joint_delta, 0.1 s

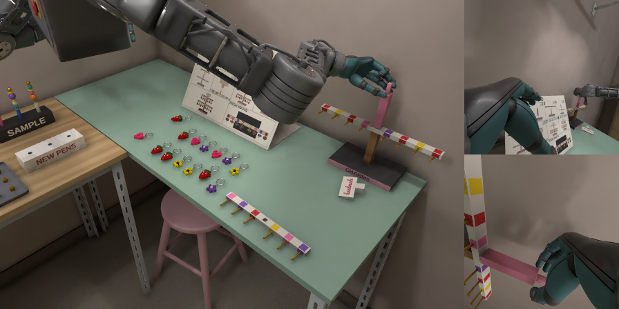R joints 49 47 -71 94 -15 -76 19, 646 -385 262, 29 -90 -32, 95 30 0, 35, tips 15 22 124, 24 71 125, 7 71 125, -10 40 66. L joints -52 4 40 140 109 -69 -29, 242 254 311, 15 -84 -52, -92 7 -38, 96, tips 15 12 123, 21 -106 124, 4 -106 125, -13 -107 122. Torso joints 497. Base. Camera -165 -914 724, 42 67 -61, 85 -53 0

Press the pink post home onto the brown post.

R506503496505505496499501t500500500i500500500m500500500r500500500 L500500501501500500501500 B500500500
